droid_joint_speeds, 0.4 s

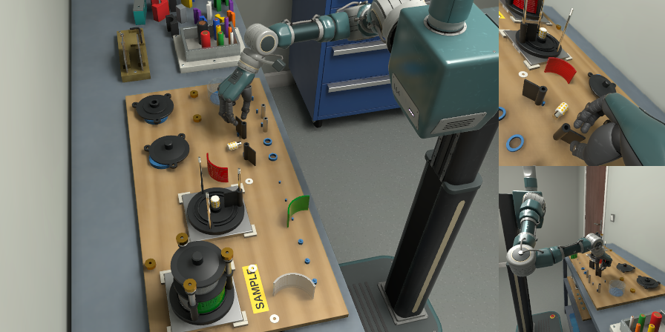R joints -20 53 13 118 67 -62 -8, 405 -299 74, -5 12 -99, 92 39 0, 18, tips 15 30 125, 24 63 125, 7 64 126, -10 40 66, -21 39 60. Torso joints 791. Base. Camera 627 813 1088, -15 -67 -73, -97 22 0

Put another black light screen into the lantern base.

[0.00, -0.01, -0.01, -0.01, -0.01, 0.01, -0.01, 0.92, 0.000, 0.016, 0.000, 0.000, -0.009, 0.003, 0.000, -0.014, 0.000, 0.000, 0.000, 0.000, 0.000, 0.000, 0.000, 0.000, 0.000, 0.000, 0.000]
